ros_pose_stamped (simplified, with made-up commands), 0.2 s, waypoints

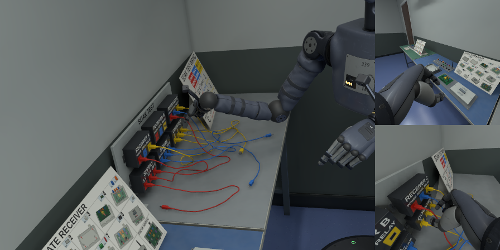R 471 -622 171, 43 -51 -74, -70 -71 8, 13, tips 15 27 125, 15 66 126, 6 44 74, -10 40 66, -21 39 60. L 534 276 384, 41 -52 -75, -89 -40 -21, 11, tips 15 -28 124, 15 -65 126, 6 -43 74, -10 -40 66, -22 -39 59. Base. Camera 1181 953 953, -37 -82 -43, -87 47 -15
right_pose: {position: {x: 0.4710, y: -0.6218, z: 0.1712}, orientation: {x: 0.870, y: -0.340, z: 0.314, w: 0.170}}
right_gripper: {position: 0.0127}
right_thumb: {thumb_x: 0.0152, thumb_y: 0.0274, thumb_z: 0.1245}
right_index: {index_x: 0.0153, index_y: 0.0664, index_z: 0.1255}
right_middle: {middle_x: 0.0062, middle_y: 0.0438, middle_z: 0.0744}
right_ring: {ring_x: -0.0097, ring_y: 0.0401, ring_z: 0.0660}
right_little: {little_x: -0.0210, little_y: 0.0392, little_z: 0.0595}
left_pose: {position: {x: 0.5338, y: 0.2764, z: 0.3844}, orientation: {x: 0.765, y: -0.537, z: 0.341, w: 0.103}}
left_gripper: {position: 0.0108}
left_thumb: {thumb_x: 0.0148, thumb_y: -0.0282, thumb_z: 0.1242}
left_index: {index_x: 0.0154, index_y: -0.0647, index_z: 0.1257}
left_middle: {middle_x: 0.0062, middle_y: -0.0433, middle_z: 0.0740}
left_ring: {ring_x: -0.0096, ring_y: -0.0398, ring_z: 0.0657}
left_little: {little_x: -0.0217, little_y: -0.0394, little_z: 0.0594}
base: {forward: 0.0000, left: 0.0000, turn_left: 0.000}

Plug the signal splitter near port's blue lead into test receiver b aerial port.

right_pose: {position: {x: 0.4562, y: -0.5863, z: 0.1900}, orientation: {x: 0.896, y: -0.264, z: 0.320, w: 0.160}}
right_gripper: {position: 0.0128}
right_thumb: {thumb_x: 0.0152, thumb_y: 0.0271, thumb_z: 0.1245}
right_index: {index_x: 0.0152, index_y: 0.0664, index_z: 0.1255}
right_middle: {middle_x: 0.0061, middle_y: 0.0436, middle_z: 0.0737}
right_ring: {ring_x: -0.0098, ring_y: 0.0399, ring_z: 0.0658}
right_little: {little_x: -0.0216, little_y: 0.0392, little_z: 0.0591}
left_pose: {position: {x: 0.5334, y: 0.2769, z: 0.3845}, orientation: {x: 0.765, y: -0.537, z: 0.341, w: 0.103}}
left_gripper: {position: 0.0109}
left_thumb: {thumb_x: 0.0151, thumb_y: -0.0278, thumb_z: 0.1242}
left_index: {index_x: 0.0152, index_y: -0.0645, index_z: 0.1256}
left_middle: {middle_x: 0.0061, middle_y: -0.0434, middle_z: 0.0742}
left_little: {little_x: -0.0215, little_y: -0.0394, little_z: 0.0594}
